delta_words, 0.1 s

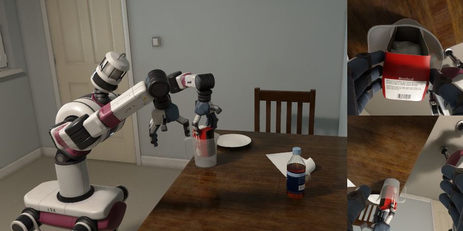R -38 447 1245, 12 91 41, -99 12 1, 99, tips 0 -59 145, 23 58 147, 0 58 147, -23 58 146. L 106 565 1633, -5 99 9, -76 3 -65, 60, tips 0 40 145, 23 -35 146, 0 -37 147, -23 -37 147. Camera 1488, -2 29 96, 100 6 0

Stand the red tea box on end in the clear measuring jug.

R up 1 tipaway 0 open 1t500500500i500500500m500501500r500500500 L up 1 open 3t500502500i500498500m500498500r500498500
